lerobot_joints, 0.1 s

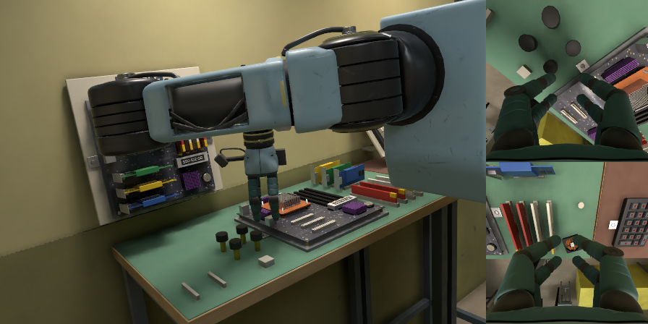R joints 100 82 -96 123 -87 92 -49, 385 -325 126, 0 0 -100, 0 -100 0, 16, tips 19 -16 131, 19 16 131, -19 16 131, -19 -17 131. L joints 86 50 -92 123 -95 87 33, 390 144 74, 1 -1 -100, 77 -63 2, 33, tips 19 25 131, 19 -24 131, -19 -24 131, -19 24 131. Torso joints 686. Base. Camera -227 592 350, 82 -54 -22, -57 -82 -11
{"right_j1.pos": 99.6, "right_j2.pos": 82.2, "right_j3.pos": -95.7, "right_j4.pos": 123.3, "right_j5.pos": -86.9, "right_j6.pos": 92.4, "right_j7.pos": -49.0, "right_grip.pos": 14, "right_thumb_x.pos": 18.6, "right_thumb_y.pos": -16.0, "right_thumb_z.pos": 131.0, "right_index_x.pos": 18.6, "right_index_y.pos": 16.3, "right_index_z.pos": 130.9, "right_middle_x.pos": -18.6, "right_middle_y.pos": 16.3, "right_middle_z.pos": 130.8, "right_ring_x.pos": -18.6, "right_ring_y.pos": -16.5, "right_ring_z.pos": 130.7, "left_j1.pos": 86.4, "left_j2.pos": 50.1, "left_j3.pos": -91.8, "left_j4.pos": 122.7, "left_j5.pos": -95.0, "left_j6.pos": 86.6, "left_j7.pos": 33.4, "left_grip.pos": 29, "left_thumb_x.pos": 18.7, "left_thumb_y.pos": 25.0, "left_thumb_z.pos": 131.3, "left_index_x.pos": 18.6, "left_index_y.pos": -23.8, "left_index_z.pos": 131.1, "left_middle_x.pos": -18.6, "left_middle_y.pos": -23.7, "left_middle_z.pos": 131.0, "left_ring_x.pos": -18.6, "left_ring_y.pos": 23.8, "left_ring_z.pos": 130.9, "t1.pos": 686.3, "forward.pos": 0.0, "left.pos": 0.0, "turn_left.pos": 0.0}

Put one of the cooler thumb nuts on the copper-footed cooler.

{"right_j1.pos": 99.6, "right_j2.pos": 82.1, "right_j3.pos": -95.7, "right_j4.pos": 123.3, "right_j5.pos": -86.9, "right_j6.pos": 92.4, "right_j7.pos": -49.0, "right_grip.pos": 14, "right_thumb_x.pos": 18.4, "right_thumb_y.pos": -16.3, "right_thumb_z.pos": 130.9, "right_index_x.pos": 18.6, "right_index_y.pos": 17.0, "right_index_z.pos": 131.1, "right_middle_x.pos": -18.6, "right_middle_y.pos": 16.0, "right_middle_z.pos": 130.8, "right_ring_x.pos": -18.6, "right_ring_y.pos": -16.0, "right_ring_z.pos": 130.5, "left_j1.pos": 85.2, "left_j2.pos": 55.0, "left_j3.pos": -92.6, "left_j4.pos": 126.5, "left_j5.pos": -96.4, "left_j6.pos": 86.3, "left_j7.pos": 41.4, "left_grip.pos": 31, "left_thumb_x.pos": 18.7, "left_thumb_y.pos": 25.6, "left_thumb_z.pos": 130.7, "left_index_x.pos": 18.6, "left_index_y.pos": -25.4, "left_index_z.pos": 131.4, "left_middle_x.pos": -18.6, "left_middle_y.pos": -25.4, "left_middle_z.pos": 131.3, "left_ring_x.pos": -18.6, "left_ring_y.pos": 25.5, "left_ring_z.pos": 131.2, "t1.pos": 686.3, "forward.pos": 0.1, "left.pos": 0.0, "turn_left.pos": 0.0}
